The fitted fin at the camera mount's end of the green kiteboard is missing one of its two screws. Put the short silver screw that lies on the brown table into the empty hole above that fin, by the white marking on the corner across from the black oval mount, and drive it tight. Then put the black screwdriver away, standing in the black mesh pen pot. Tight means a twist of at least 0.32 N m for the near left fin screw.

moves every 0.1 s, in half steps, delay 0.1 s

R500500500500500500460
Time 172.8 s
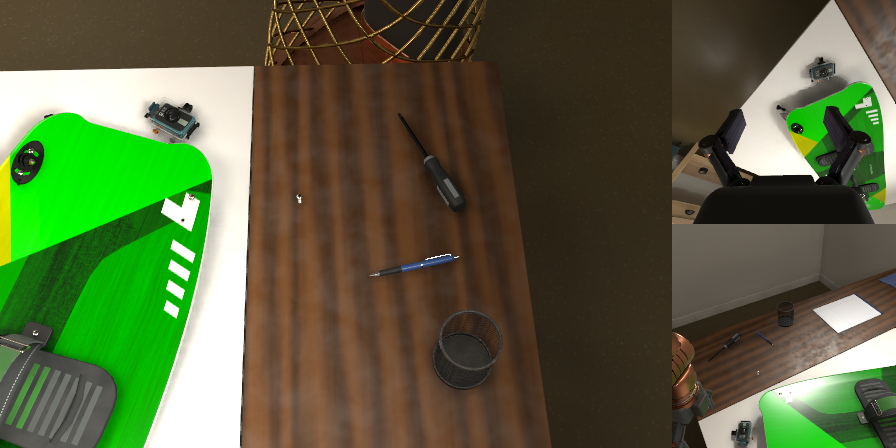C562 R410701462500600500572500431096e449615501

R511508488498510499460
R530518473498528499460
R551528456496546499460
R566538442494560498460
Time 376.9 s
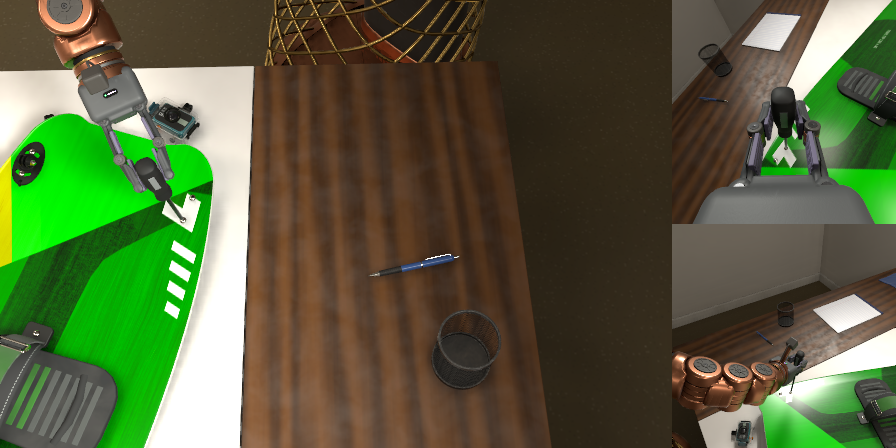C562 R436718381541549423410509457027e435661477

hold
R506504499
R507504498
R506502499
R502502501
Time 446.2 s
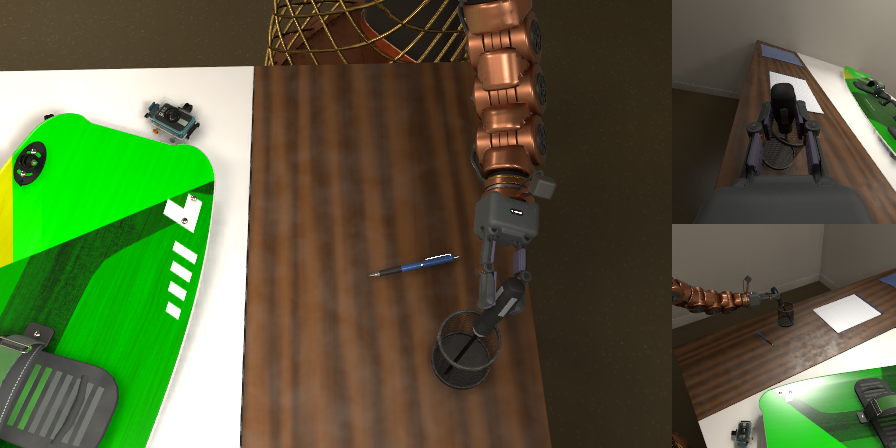C562 R548735345487508401407465510027e545691451

R505506504
R500504503499500502500
hold
R500502500
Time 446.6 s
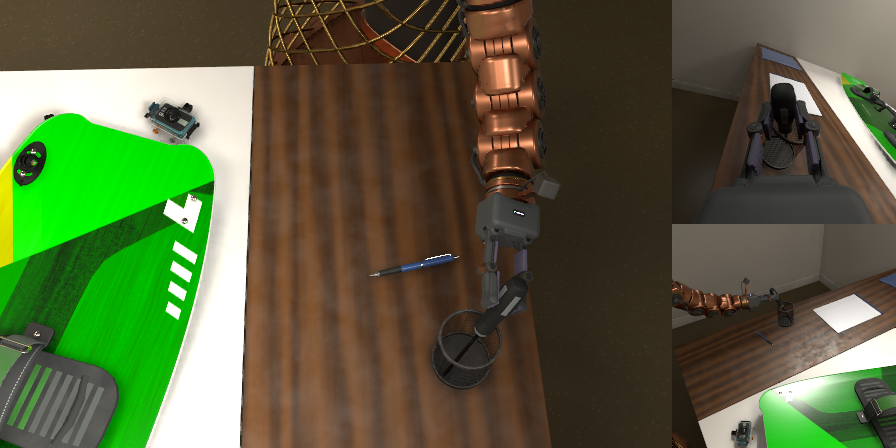C562 R549736345487505401408462510027e546693451

hold
hold
R500500500501500498523
hold
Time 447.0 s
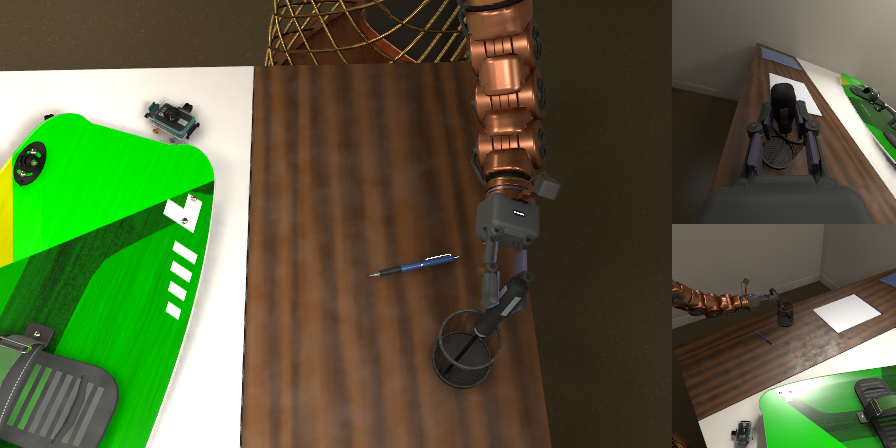C562 R549736345487505401408461510027e546693451

hold
hold
hold
hold
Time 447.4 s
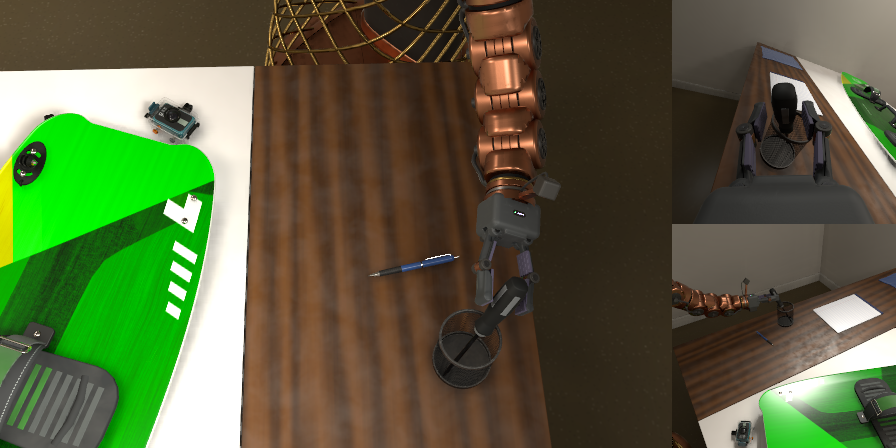C562 R549736345487506401408462510050e546693451

R501498516500500500510
R503496540
R508484563
R511472578
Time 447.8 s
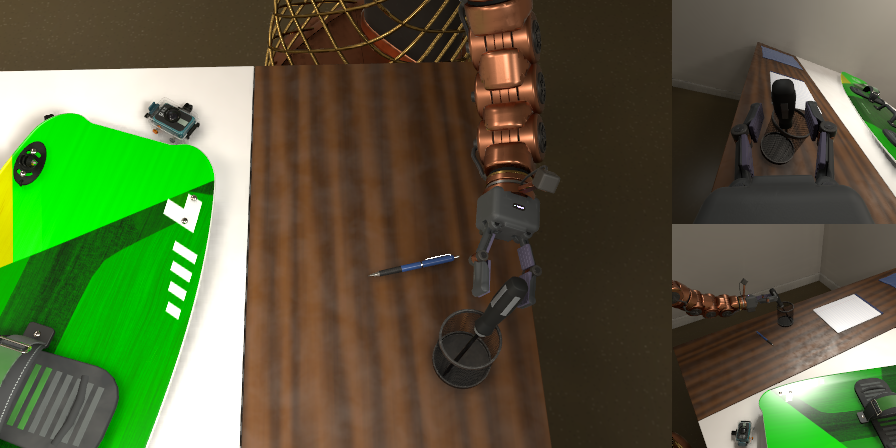C562 R549736349487505401408462510057e545690453

R509442572
R506418549
R504400528
R502394517
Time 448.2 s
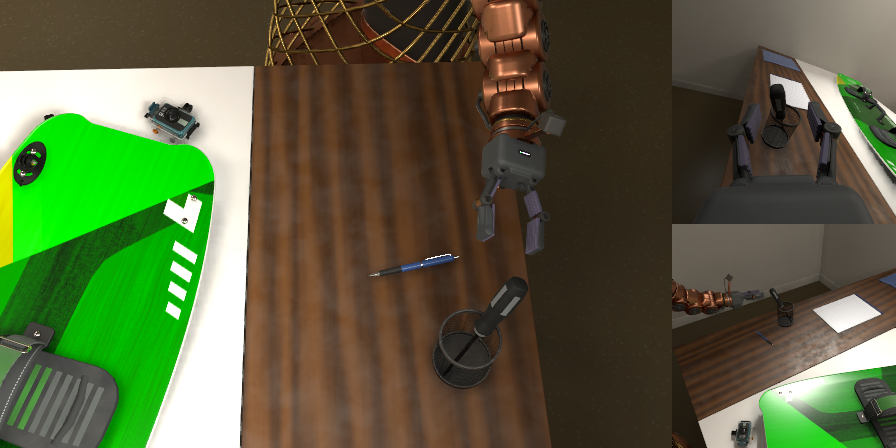C562 R551725364488506401408462509060e543676461

R502392511
R500390507
R500390507
R501392506
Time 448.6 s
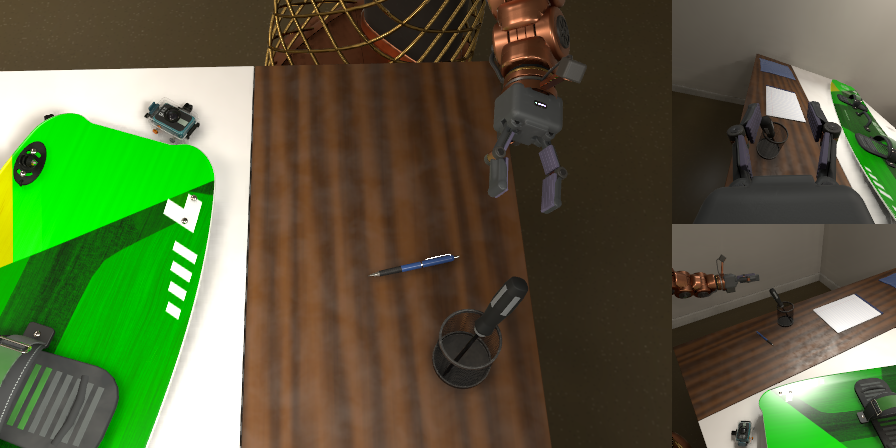C562 R551702367487506401408462510060e539659468

R501398506
R499412504
R500430503
R502452501
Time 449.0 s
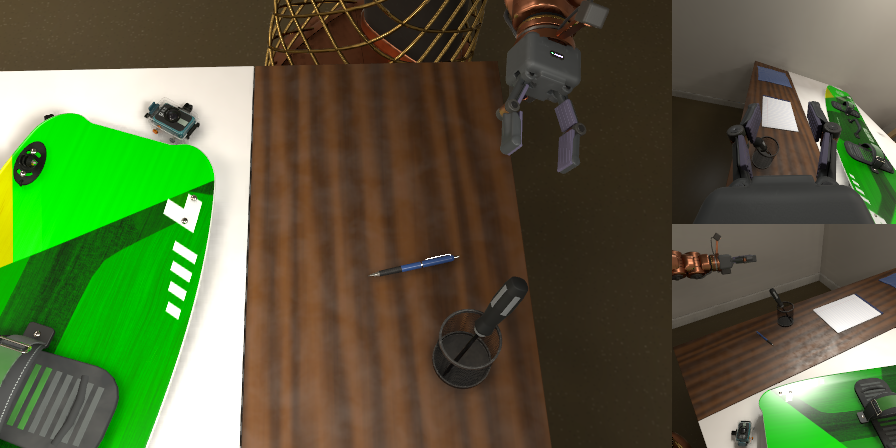C562 R551682368487506401408462510060e536645475

R500474500
hold
hold
hold
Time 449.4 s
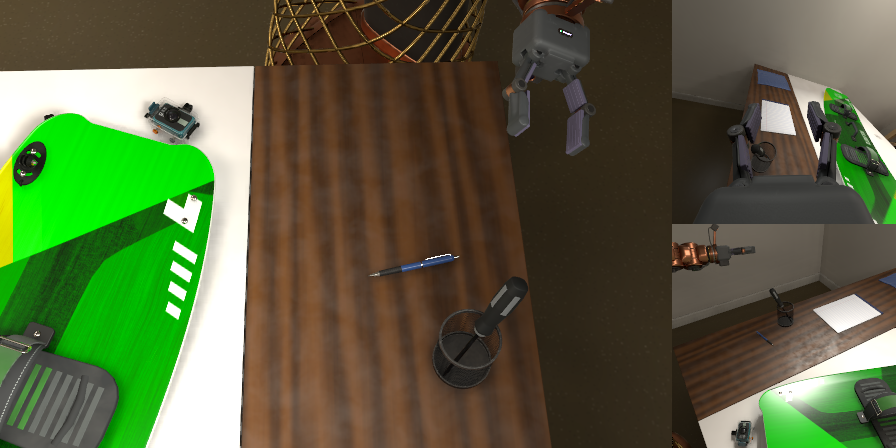C562 R552675368487506401408462510060e535641476

R499498502
hold
hold
hold
hold
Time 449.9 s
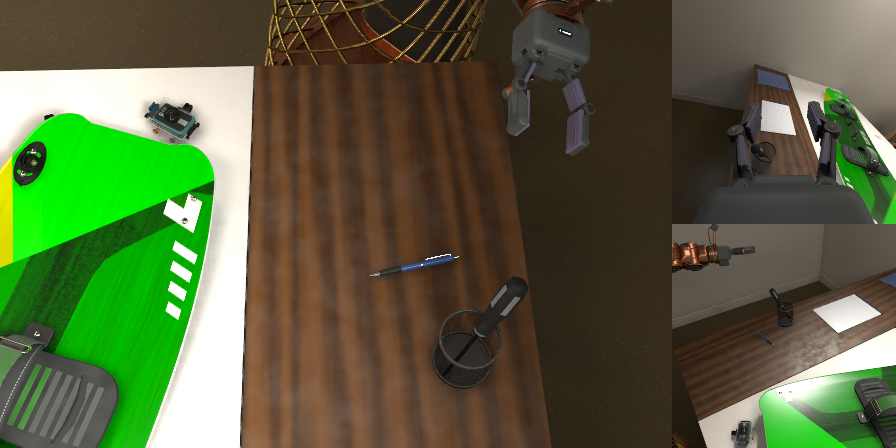C562 R552675368487506401408462510060e535641476

R500500500
hold
hold
hold
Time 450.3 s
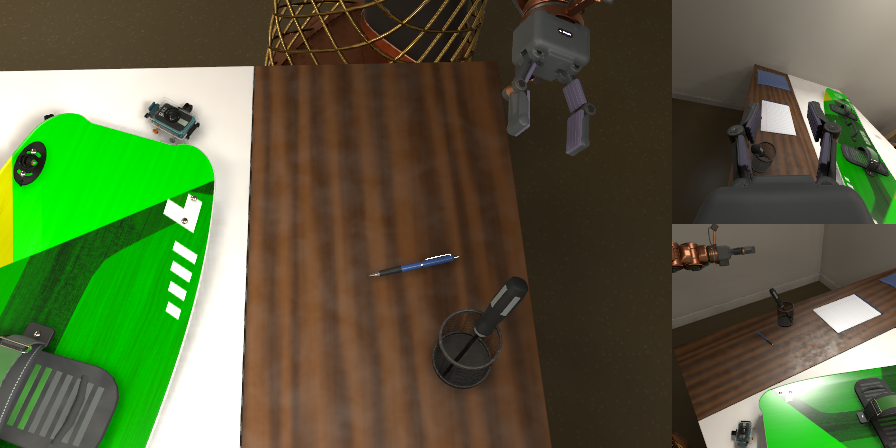C562 R552675368487506401408462510060e535641476

hold
hold
hold
hold
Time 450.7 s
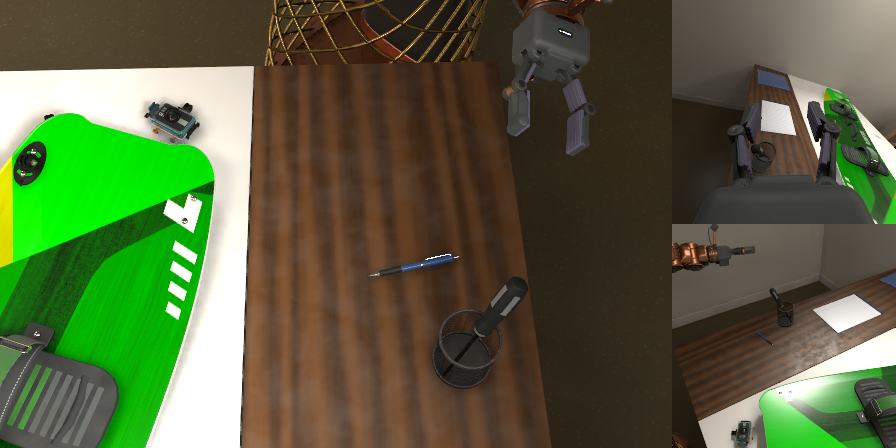C562 R552675368487506401408462510060e535641476

done
